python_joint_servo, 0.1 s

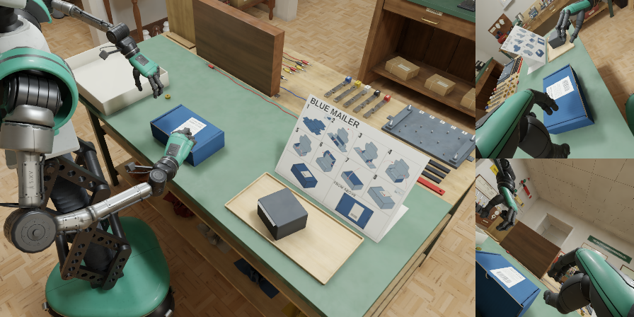R joints -32 38 -1 117 135 -28 -106, 367 -159 987, 54 54 -64, 46 44 77, 23, tips 16 28 125, 24 65 126, 6 65 125, -10 40 66, -21 39 59. L joints 52 75 -74 131 68 -44 1, 346 151 1003, 0 1 -100, -56 83 1, 60, tips 15 -9 124, 23 -84 125, 6 -84 126, -10 -40 66, -22 -39 60. Torso joints 399. Base. Camera 101 -1065 1847, 32 63 -71, 89 -45 0
right.servo_j([-0.553, 0.668, -0.014, 2.048, 2.353, -0.486, -1.845])
right.gripper.move(0.023)
right.move_thumb(0.016, 0.028, 0.125)
right.move_index(0.024, 0.065, 0.126)
right.move_middle(0.006, 0.065, 0.125)
right.move_ring(-0.010, 0.040, 0.066)
right.move_little(-0.021, 0.039, 0.059)
left.servo_j([0.907, 1.306, -1.292, 2.282, 1.183, -0.766, 0.011])
left.gripper.move(0.060)
left.move_thumb(0.015, -0.009, 0.124)
left.move_index(0.023, -0.084, 0.125)
left.move_middle(0.006, -0.084, 0.126)
left.move_ring(-0.010, -0.040, 0.066)
left.move_little(-0.022, -0.039, 0.060)
torso.move(0.399)
base.move(0.000, 0.000, 0.000)

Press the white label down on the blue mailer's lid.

finish()
